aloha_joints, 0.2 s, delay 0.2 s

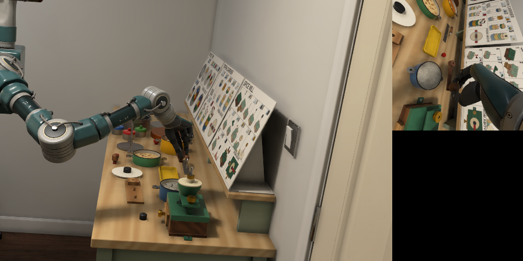R joints 54 51 -35 90 69 -70 -45, 648 -279 183, 38 -25 -89, 52 85 -1, 15, tips 15 31 124, 24 64 126, 6 59 125, -10 43 56, -22 42 51. Torso joints 725. Camera 265 -1827 676, 25 93 -25, 97 -23 13
[0.936, 0.896, -0.609, 1.577, 1.207, -1.216, -0.778, 0.16, 0.015, 0.031, 0.124, 0.024, 0.064, 0.126, 0.006, 0.059, 0.125, -0.010, 0.043, 0.056, -0.022, 0.042, 0.051, 0.725]

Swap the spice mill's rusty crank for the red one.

[0.910, 0.740, -0.707, 1.620, 1.022, -1.185, -0.607, 0.00, 0.018, 0.047, 0.119, 0.022, 0.051, 0.122, 0.006, 0.054, 0.123, -0.010, 0.043, 0.056, -0.022, 0.042, 0.051, 0.725]
